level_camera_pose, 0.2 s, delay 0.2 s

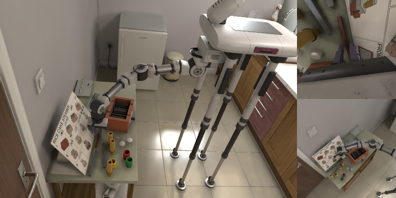R -182 1077 955, 0 100 0, -100 0 2, 19. Base. Camera 1113, 8 62 78, 99 -12 0
R455769489500600500400500502019 B500500500

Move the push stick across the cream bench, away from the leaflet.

R455771489500600500400500502019
